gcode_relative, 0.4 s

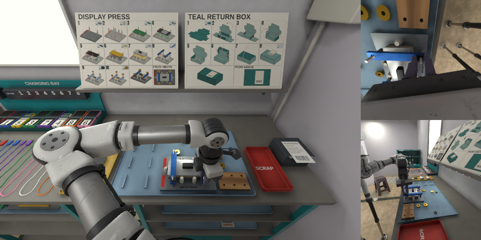R 542 -89 71, 0 1 -100, -97 -26 0, 18. Base. Head 0 38. Camera 256 0 564, 79 0 -62, 0 -100 0

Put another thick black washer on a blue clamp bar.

G91 G1 X0.0 Y-0.2 Z0.4 A-0.1 B0.0 C-0.1 S27.9
